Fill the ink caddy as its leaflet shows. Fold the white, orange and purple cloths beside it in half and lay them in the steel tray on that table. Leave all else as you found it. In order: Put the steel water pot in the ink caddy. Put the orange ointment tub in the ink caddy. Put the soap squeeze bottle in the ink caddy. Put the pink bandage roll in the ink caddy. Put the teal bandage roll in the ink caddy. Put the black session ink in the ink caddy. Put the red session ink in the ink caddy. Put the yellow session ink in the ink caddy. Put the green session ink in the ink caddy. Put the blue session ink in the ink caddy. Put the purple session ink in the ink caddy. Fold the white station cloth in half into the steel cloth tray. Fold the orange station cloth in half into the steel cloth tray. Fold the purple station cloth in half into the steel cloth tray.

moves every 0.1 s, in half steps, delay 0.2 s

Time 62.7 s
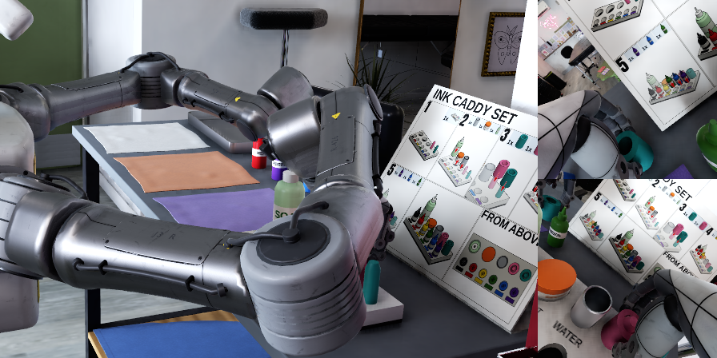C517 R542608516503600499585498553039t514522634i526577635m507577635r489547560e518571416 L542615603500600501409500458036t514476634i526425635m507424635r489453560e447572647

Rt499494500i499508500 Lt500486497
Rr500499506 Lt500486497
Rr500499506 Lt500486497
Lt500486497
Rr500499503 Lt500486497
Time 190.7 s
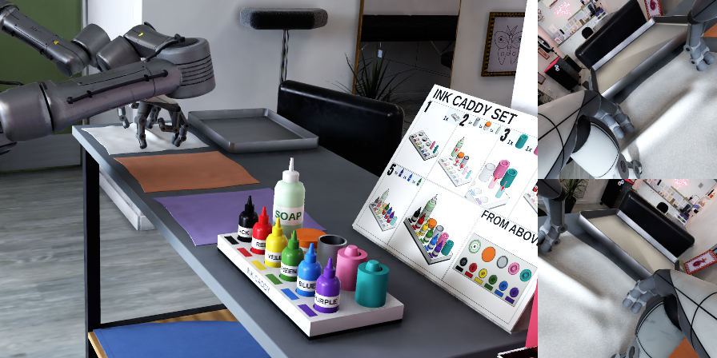C517 R443621708501600500586500550067t512509634i526592636m507592635r489543571e467560622 L422621749501600500409500459040t515473633i526417636m507418634r489457571e312550755

Lt499505502m500500501
Lm500504501
hold
Lm500500501
Rt500500499 Lt500493499i500504500m500503499r500500499
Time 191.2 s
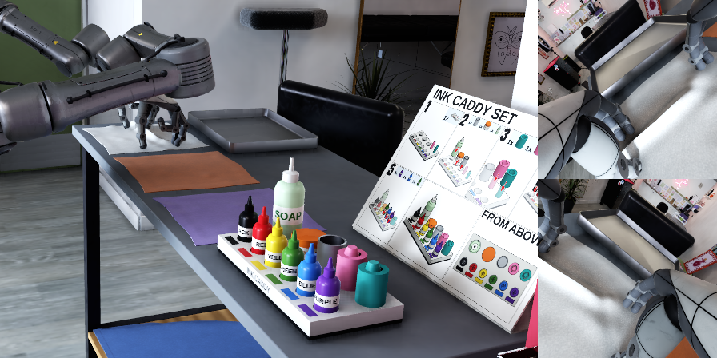C517 R443621708501600500587500550067t512509634i526593636m507593635r489543571e467560622 L421621749500600500409500459036t515472634i525419635m507421635r489457572e312550755

Lt501485496i499508499m500507498r500500497
Lt502481494i499510498m500510497
Lt501486496i499510499m500509498r500500497
Lt499493498i499509499r500500497
Rt500500501 Lt499497500m500503500r500500497
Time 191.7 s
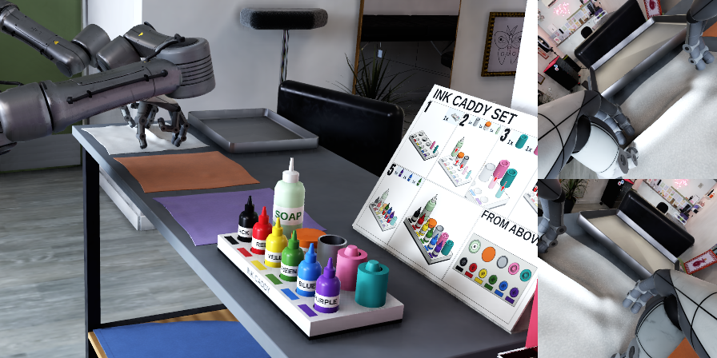C517 R443621708501600500587499550067t512509633i526593636m507592635r489543571e467560622 L421621749500600500409500459012t518455630i525424634m507429633r489457569e312550755

Lt498500501i500506499r500500497
Lt498504502i500503500m500499501r500499497
Rm500502501 Lt498506503r500499497
Lt498507502i500502500m500498501
Lt498505502r500499499
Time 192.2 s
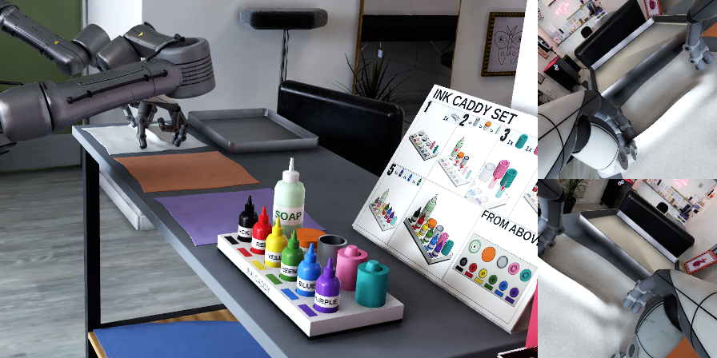C517 R443621708501600500587500550067t512509634i526593636m507592635r489543571e467560622 L421621749500600500409500459008t518454631i525427635m507432633r489456564e312550755

Lt498511502i501502500m500499501r500500503
Rm501502500 Lt498512502i501501501m500496502r500501509
Lr500502507
Lr500501505
Lm500498500
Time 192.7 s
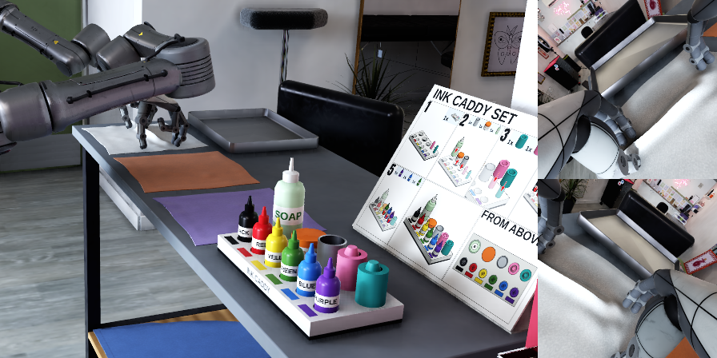C517 R443621708501600500587500550067t512510634i526593636m507593635r489543571e467560622 L421621749500600500409500459025t515469634i526427636m507429635r489457570e312550755

R500498497500500500500 L500498497500500500500
Rt500499499 Li500501499
hold
L500498497
Rm499501501 Li500499500
hold
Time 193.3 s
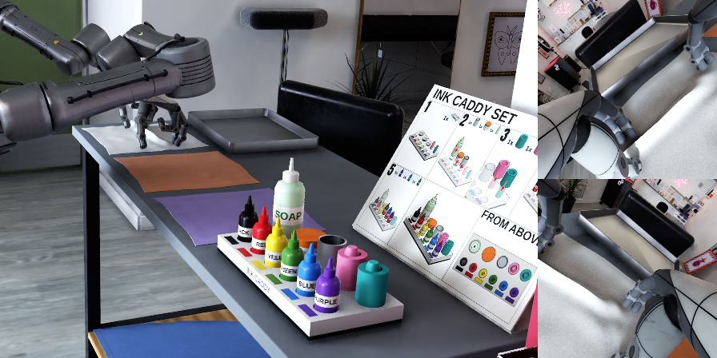C517 R443621708501600500587500550068t512509633i526593636m508594635r489543571e467560622 L421621749500600500409500459027t515471634i526428635m507427635r489457571e312550755

hold
R501500498 Lm500501500
Rm499500500
hold
Rm500501500
hold
Rm500501500
hold
hold
Rm500501500
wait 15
Rm499500500
hold
hold
hold
hold
Rm500501500
hold
hold
hold
hold
Rm501500500
hold
hold
hold
hold
hold
hold
Rm499500501
hold
hold
hold
hold
R498494496502500497500m500501500 L500492497504500495500
R498490496506500492500 L498486496504500491500
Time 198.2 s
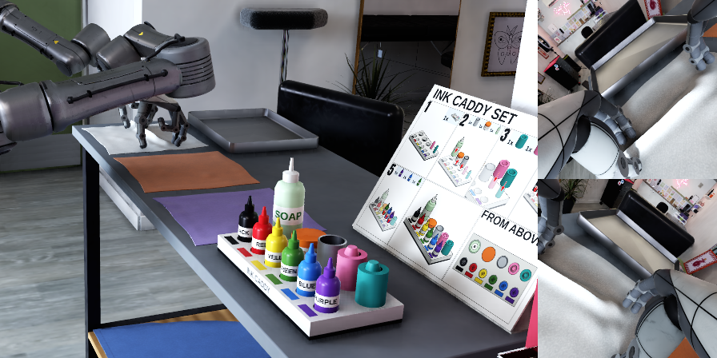C517 R443621708501600500587500550068t512509633i526593636m506593636r489543571e467560622 L421621749500600500409500459027t515471634i526428635m507428635r489457571e312550755

R498486496507500490500 L495484496506500489500
R498486496507500490500m500499500 L497484498506500489500
R498488496505500494500 L500488497503500492500
R498494499504500495500 L500492497504500495500
R500496497
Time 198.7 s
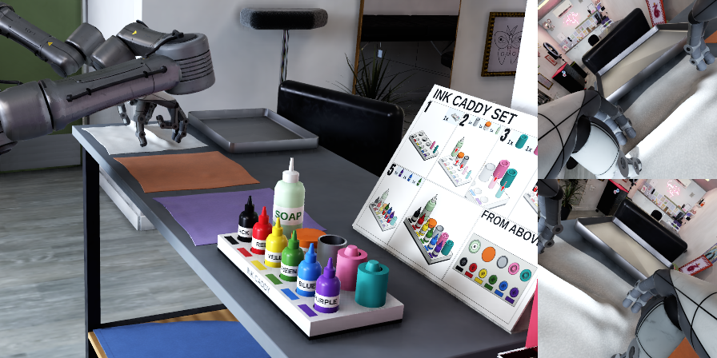C517 R443619708507600505586491550068t512509633i526593636m506593636r489543571e466557621 L421618749508600504409509459027t515471634i526428635m507428635r489457571e308551755

hold
R500498497
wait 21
Lt500501500i500499500m500499500
Lt499504500i500496500m500496500
Lt499508500i500493500m500492500
Lt498510499i500490500m500490500
